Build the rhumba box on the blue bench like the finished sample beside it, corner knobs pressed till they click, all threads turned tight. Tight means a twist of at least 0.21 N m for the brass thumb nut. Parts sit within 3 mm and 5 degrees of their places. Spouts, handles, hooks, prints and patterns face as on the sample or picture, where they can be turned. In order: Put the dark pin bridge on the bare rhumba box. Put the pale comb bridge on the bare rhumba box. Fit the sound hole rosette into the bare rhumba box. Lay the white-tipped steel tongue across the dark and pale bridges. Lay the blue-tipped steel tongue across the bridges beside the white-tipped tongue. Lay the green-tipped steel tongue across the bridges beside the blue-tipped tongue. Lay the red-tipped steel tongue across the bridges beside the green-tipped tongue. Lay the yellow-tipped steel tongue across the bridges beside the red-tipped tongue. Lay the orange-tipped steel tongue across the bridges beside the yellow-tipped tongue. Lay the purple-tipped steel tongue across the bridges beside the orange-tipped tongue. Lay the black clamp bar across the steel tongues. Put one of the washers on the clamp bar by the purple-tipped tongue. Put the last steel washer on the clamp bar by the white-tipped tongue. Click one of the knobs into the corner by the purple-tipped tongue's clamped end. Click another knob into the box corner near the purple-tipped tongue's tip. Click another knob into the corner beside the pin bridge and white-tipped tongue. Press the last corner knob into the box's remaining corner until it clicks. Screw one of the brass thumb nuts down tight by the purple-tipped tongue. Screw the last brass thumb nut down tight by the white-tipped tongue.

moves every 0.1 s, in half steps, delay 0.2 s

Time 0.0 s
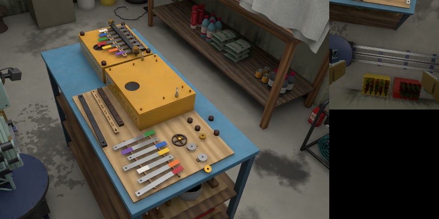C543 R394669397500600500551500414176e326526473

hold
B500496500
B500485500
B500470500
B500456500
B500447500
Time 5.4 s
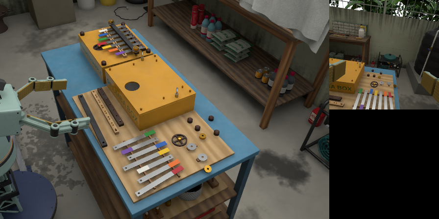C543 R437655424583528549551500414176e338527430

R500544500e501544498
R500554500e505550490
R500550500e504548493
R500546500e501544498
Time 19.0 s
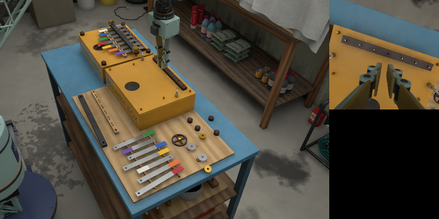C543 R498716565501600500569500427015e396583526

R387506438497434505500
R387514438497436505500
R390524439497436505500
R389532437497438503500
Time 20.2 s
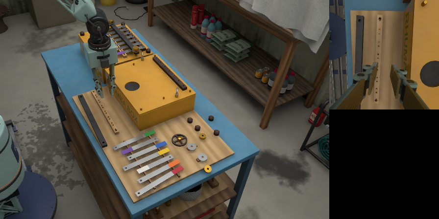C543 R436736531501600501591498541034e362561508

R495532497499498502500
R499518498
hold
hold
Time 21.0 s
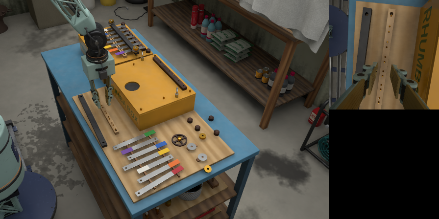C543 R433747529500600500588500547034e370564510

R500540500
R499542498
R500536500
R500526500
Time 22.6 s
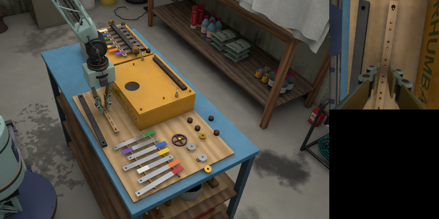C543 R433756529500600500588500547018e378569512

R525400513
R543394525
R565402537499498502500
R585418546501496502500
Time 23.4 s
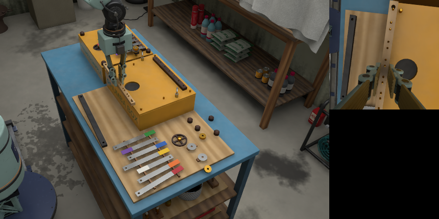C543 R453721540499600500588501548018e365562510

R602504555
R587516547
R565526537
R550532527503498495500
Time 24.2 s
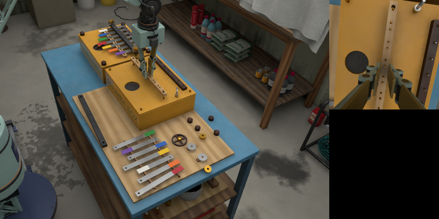C543 R483725556499600500586501551018e390578521

hold
hold
R501498498
R501496498
R501496498
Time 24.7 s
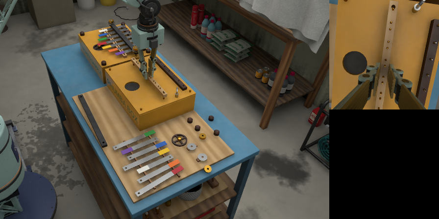C543 R484726556500600500586500551018e390578522

hold
hold
hold
R498504501
R499508502
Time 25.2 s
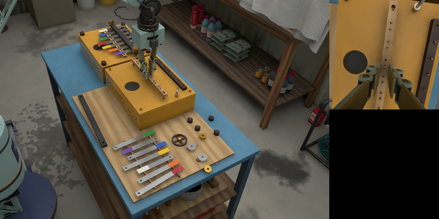C543 R484725556500600500586500551018e390578521

R499512502
R500512500
R500514500
R500514500
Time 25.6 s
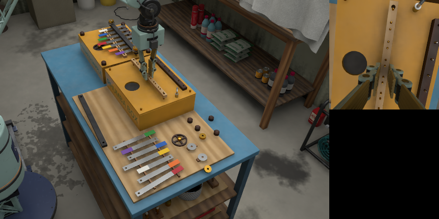C543 R484727556500600500586500551018e391578522

R500516500
R500514500
R500508500
hold
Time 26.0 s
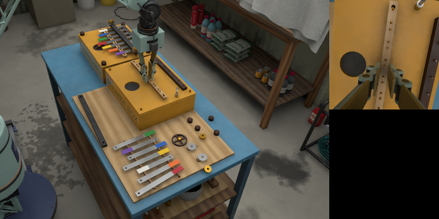C543 R484730556499600500586500551018e392579522

hold
hold
hold
hold
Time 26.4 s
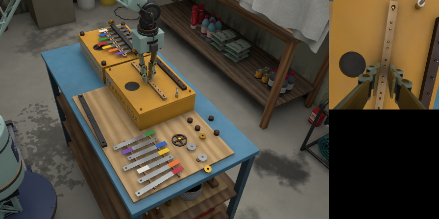C543 R484731556500600500586500551018e392580522

R500500500500500500510
R500502500
hold
hold
R500490500
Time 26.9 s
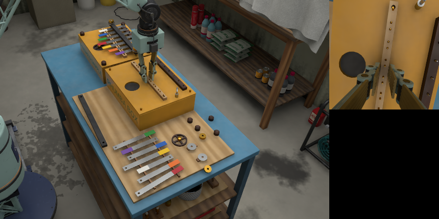C543 R484731556500600500586500551022e392580522

R500474500
R505454488500502500500
R516438470500504500500
R530440441500508500500
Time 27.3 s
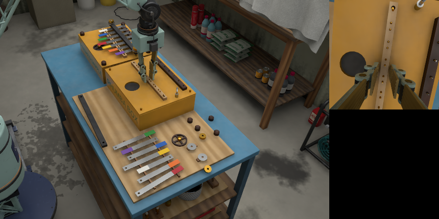C543 R484729556500600500586500551028e391579522

R547456413500512500500
R557480391500516500503
R561500382500518500500
R563514381498518501500
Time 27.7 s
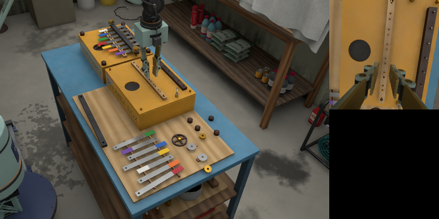C543 R489717545500600500589499546028e390576515

R563526383498516501500
R562538385498516499500
R558544387497516497500
R557554391497516497500
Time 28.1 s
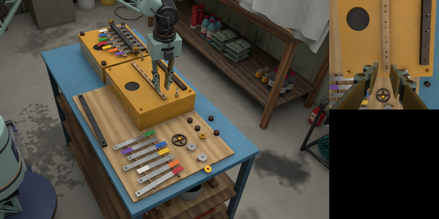C543 R502719522499600501594500535031e398581504

R554564396496514499500
R547570407496512499500
R540572423497510497500
R529570443497508497500
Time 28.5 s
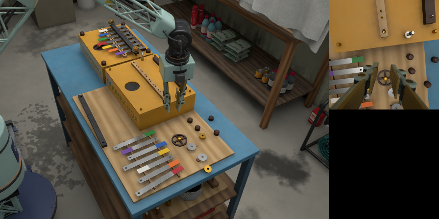C543 R513729499499600501597501525031e410589494

R518564463497506497500
R511552482
R504534493
R501520498
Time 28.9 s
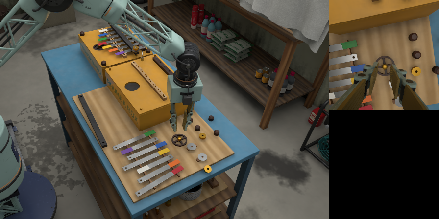C543 R520743487498600501598501519031e419598487

hold
R500502500
hold
hold
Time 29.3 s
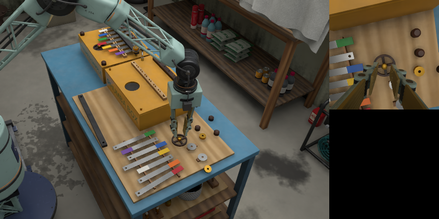C543 R520748486499600500598501519031e421600487

hold
hold
hold
R499500502
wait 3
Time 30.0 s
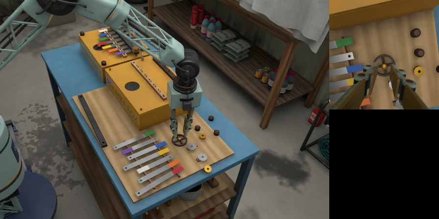C543 R520748486500600500598500519031e421600487

R499518498
R501536498
R502544499
R500534500
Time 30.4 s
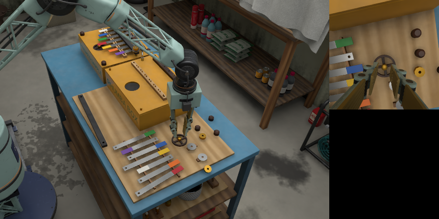C543 R520750486500600500598500519031e421600487

R500520500
R500508500499500498478
hold
hold
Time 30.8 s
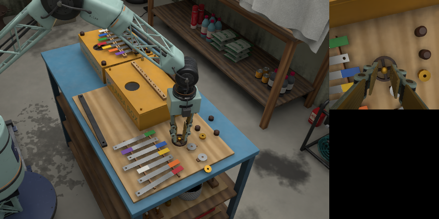C543 R520756486499600500598501519031e424603487

hold
hold
hold
R500498500500500500493
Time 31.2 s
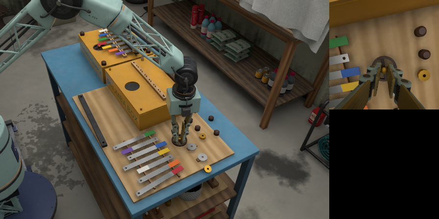C543 R520756486500600500598500519016e424603487

R500486500
R500468500
R497440503
R492420509
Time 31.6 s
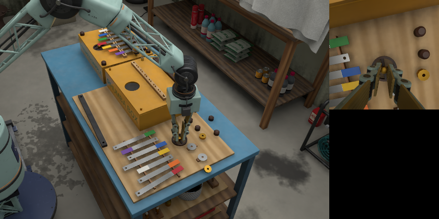C543 R520754486500600500598500519015e423602487

R478404523
R464400540
R447408560
R436422571
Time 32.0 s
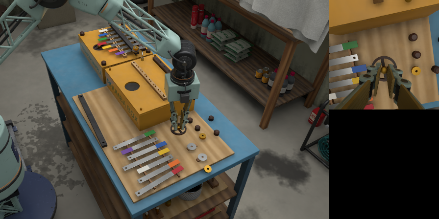C543 R517738489501600500598499518015e416595489

R426440581
R421450586
R418464589
R417474592
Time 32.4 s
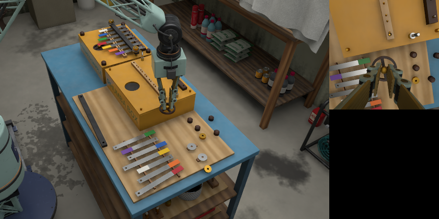C543 R504722504502600499598498519015e401582496

R415484592502498506500
R414490595
R415502592
R418512589
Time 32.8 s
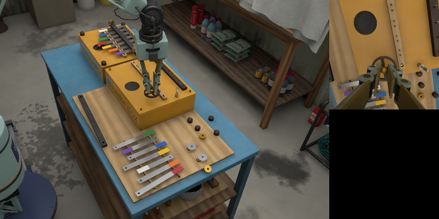C543 R487717523502600499598499519015e387573504

R429522578
R440530566
R456536549
R470538534
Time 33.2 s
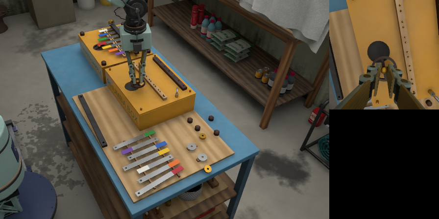C543 R471719540501600498598499519015e377568511

R484532517
R493522506
R498510501
hold
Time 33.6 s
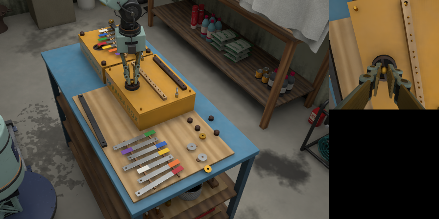C543 R466726546500600499598500519015e377569515

hold
R499506502
R499510502
R501512502
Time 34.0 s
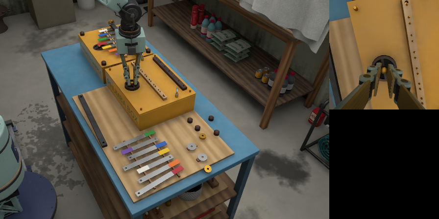C543 R466727546500600500598500519015e378569515

R500512500
R500514500
R500516500
hold
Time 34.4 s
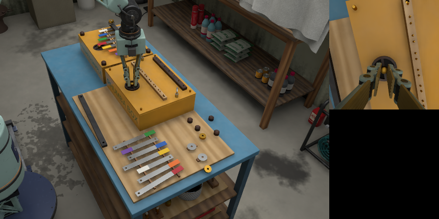C543 R466729546500600500598500519015e379570516

hold
R501502502
R499492502
R499486502
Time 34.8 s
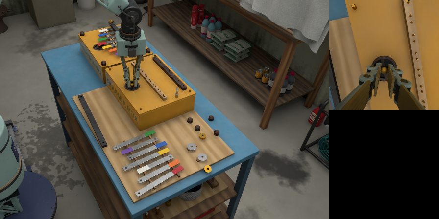C543 R466730546499600500598501519015e380570516

R500482500
hold
hold
R500500500
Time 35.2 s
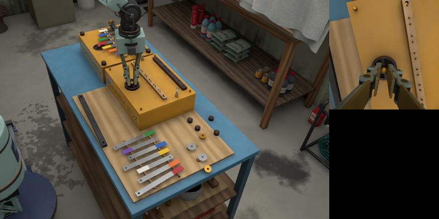C543 R466727546500600500598500519015e378570516

hold
hold
R500504500
R499508498
R499512498
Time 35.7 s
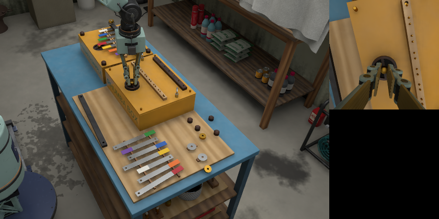C543 R466727546500600500598500519015e378569516

R500512500
R500514500
R500514500
hold
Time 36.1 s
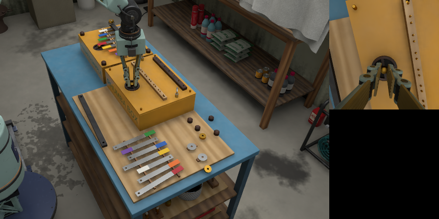C543 R465730546500600500598500519015e379570516

hold
R500500500
R500492500
R500486500
R500482500
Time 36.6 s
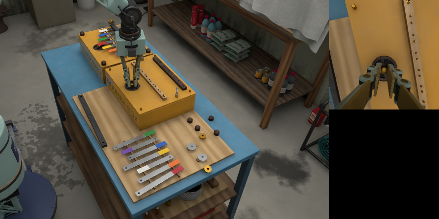C543 R465730546500600500598500519015e379570516

hold
R500496500
hold
hold
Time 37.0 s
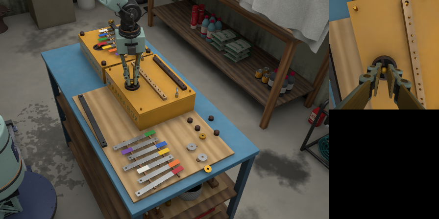C543 R465727546500600500598500519015e378569516

R500504500
R500508500
R500512500
R500512500
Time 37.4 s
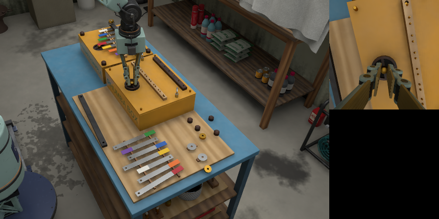C543 R465728546500600500598500519015e378569516

R500514500
R500512500
R500508500
hold
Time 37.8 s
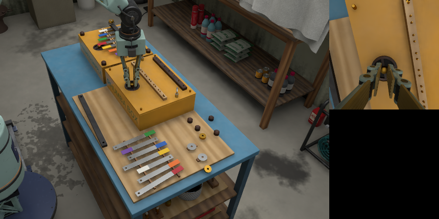C543 R465730546500600500598500519015e380570516

hold
R501508498
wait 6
R499504498
R501498498
R501496498
hold
R500500500
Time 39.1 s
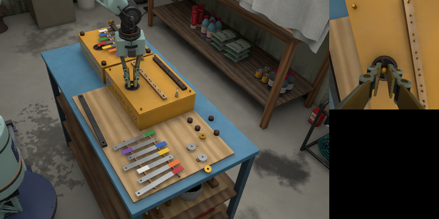C543 R466730545500600500598500519015e379570516

R500504500
R500508500
R501508502
R499508502
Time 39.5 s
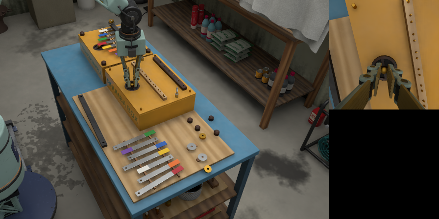C543 R466730545500600500598500519015e379570516

hold
hold
hold
R500504500502500501511
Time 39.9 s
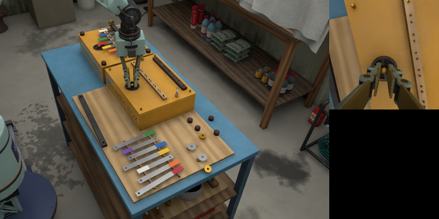C543 R466730546500600499598500519015e380570516

hold
hold
hold
R500492500
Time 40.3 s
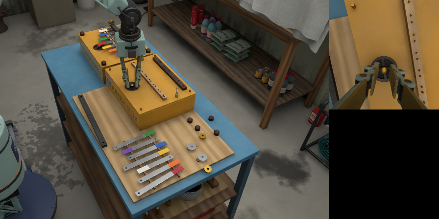C543 R466731546500600500598500519027e380571516

R500478500
R503464489500504500500
R509456466500512500500
R517460437500522500500
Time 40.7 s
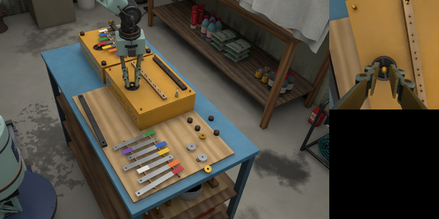C543 R466728546500600500598500519027e379570516

R523468410500532500500
R528484391500540500500
R531496382498544501500
R531504380498544501500
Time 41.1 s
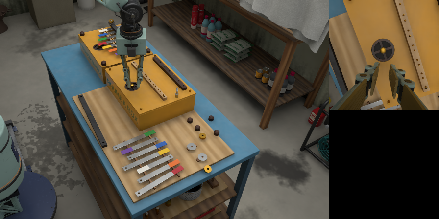C543 R469721532500600501600500502027e376567509

R531510380496544501500
R531516380496544501500
R531520382496544499500
R531524382496542499500
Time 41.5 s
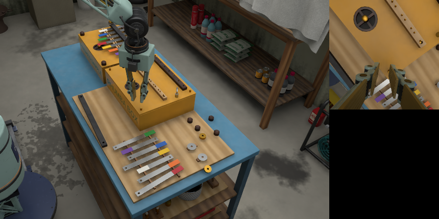C543 R475721507499600502595501470027e379568498

R531528382496542499500
R532536384496542499500
R530540385495542497500
R529544389495540497500
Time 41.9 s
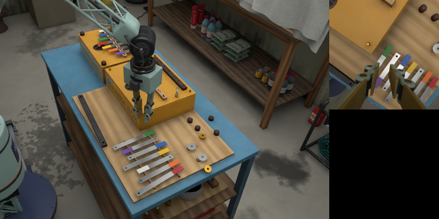C543 R482727483499600502582502443027e386572487

R527550396496538499500
R525556409496534499500
R522558427496528499500
R513556446495520497500
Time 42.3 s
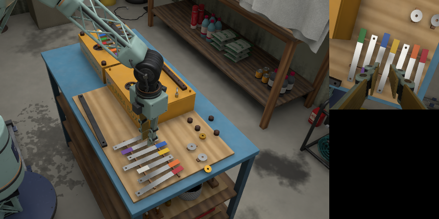C543 R488736461499600502563502422027e395578475

R510552464495512497500
R505542482497506497500
R504530493
R499516498498502499500
